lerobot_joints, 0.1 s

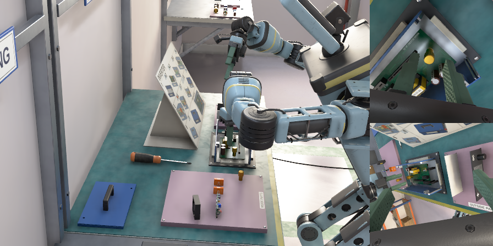R joints 64 70 -9 114 -65 80 42, 461 -304 178, 24 72 -65, 0 -67 -74, 110. L joints 121 29 -87 116 -89 93 -152, 425 81 60, 1 -1 -100, 86 51 0, 34. Torso joints 351. Base. Camera 482 1750 877, 6 -91 -41, -100 -8 3
{"right_j1.pos": 64.2, "right_j2.pos": 69.6, "right_j3.pos": -9.3, "right_j4.pos": 114.0, "right_j5.pos": -65.4, "right_j6.pos": 80.3, "right_j7.pos": 41.7, "right_grip.pos": 100, "left_j1.pos": 121.4, "left_j2.pos": 29.1, "left_j3.pos": -86.8, "left_j4.pos": 116.3, "left_j5.pos": -88.6, "left_j6.pos": 92.5, "left_j7.pos": -152.3, "left_grip.pos": 31, "t1.pos": 350.7, "forward.pos": 0.0, "left.pos": 0.0, "turn_left.pos": 0.0}

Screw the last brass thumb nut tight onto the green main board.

{"right_j1.pos": 64.4, "right_j2.pos": 69.6, "right_j3.pos": -9.3, "right_j4.pos": 114.0, "right_j5.pos": -65.3, "right_j6.pos": 80.4, "right_j7.pos": 41.8, "right_grip.pos": 100, "left_j1.pos": 124.3, "left_j2.pos": 32.2, "left_j3.pos": -86.2, "left_j4.pos": 118.1, "left_j5.pos": -85.5, "left_j6.pos": 93.4, "left_j7.pos": -133.5, "left_grip.pos": 35, "t1.pos": 350.0, "forward.pos": -0.1, "left.pos": -0.1, "turn_left.pos": 0.0}
